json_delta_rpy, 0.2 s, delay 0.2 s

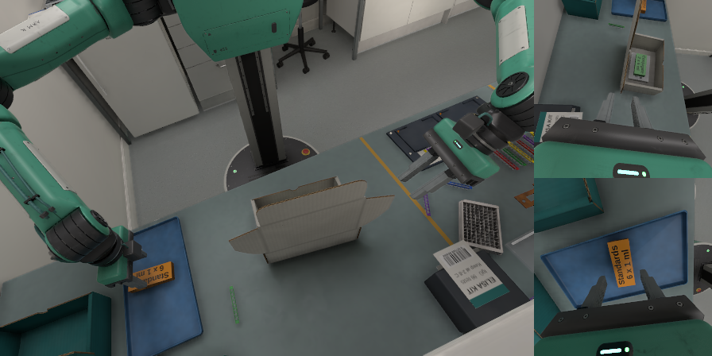R 621 -400 76, 0 1 -100, -100 -4 0, 62. L 662 208 208, 1 -64 -77, -100 -2 1, 32. Base. Camera 898 -64 689, -58 1 -81, 22 96 -14

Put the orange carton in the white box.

{"left": {"position": {"x": -0.2, "y": 0.5, "z": 0.1}}}
